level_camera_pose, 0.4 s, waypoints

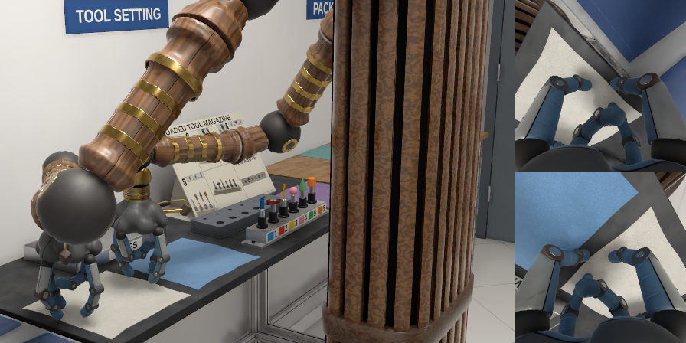R -269 617 1524, 0 100 0, -54 1 -84, 0, tips 0 -39 179, 34 0 179, 0 -26 113, -34 0 179. L -382 617 1353, 0 100 0, -54 0 -84, 0, tips 0 40 179, 35 0 179, 0 26 113, -35 0 179. Base. Camera 648, 0 24 97, 100 0 0
R433654631500600500446501416000t500500500i500500500m500500500r500500500 L405654588500600500446500416000t500500500i500500500m500500500r500500500 B500500500

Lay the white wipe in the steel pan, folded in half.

R433656631500600500445499417001 L404657588500600500445500416000
